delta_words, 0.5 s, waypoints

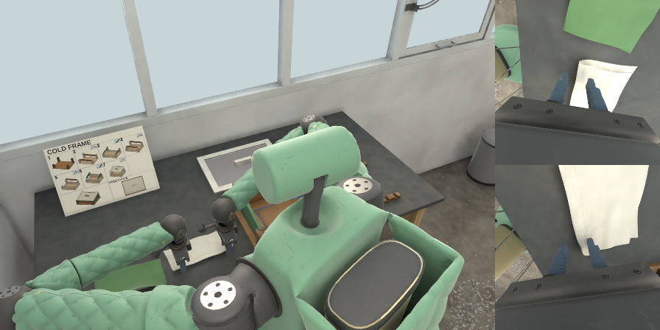R -111 1199 964, -1 100 3, -43 -4 90, 36. L -276 1200 890, -1 100 3, -42 -4 91, 35. Base. Camera 1235, -2 63 77, 100 3 0

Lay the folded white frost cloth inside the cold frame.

R down 23 away 1 L right 1 down 22 away 1 tipaway 0 B500500500
